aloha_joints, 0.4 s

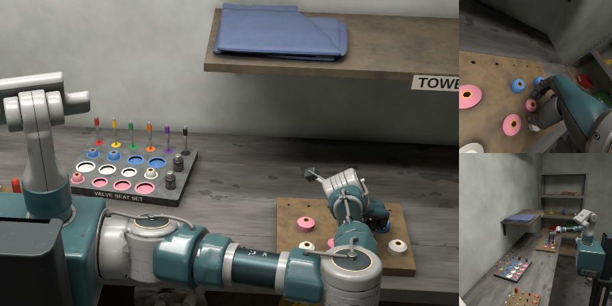R joints 76 108 -84 107 61 -55 55, 383 -588 54, 2 -2 -100, 73 -68 3, 38, tips 15 20 124, 23 73 125, 6 73 126, -10 40 66, -21 39 60. Torso joints 593. Base. Camera -797 -336 1058, 83 3 -56, 5 -100 2
[1.319, 1.888, -1.471, 1.871, 1.061, -0.954, 0.953, 0.39, 0.015, 0.020, 0.124, 0.023, 0.073, 0.125, 0.006, 0.073, 0.126, -0.010, 0.040, 0.066, -0.021, 0.039, 0.060, 0.593, 0.000, 0.000, 0.000]

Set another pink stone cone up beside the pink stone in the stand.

[1.310, 1.883, -1.490, 1.867, 1.043, -0.931, 0.972, 0.37, 0.015, 0.022, 0.124, 0.023, 0.070, 0.125, 0.006, 0.070, 0.126, -0.010, 0.040, 0.065, -0.021, 0.039, 0.059, 0.593, 0.000, 0.000, 0.000]
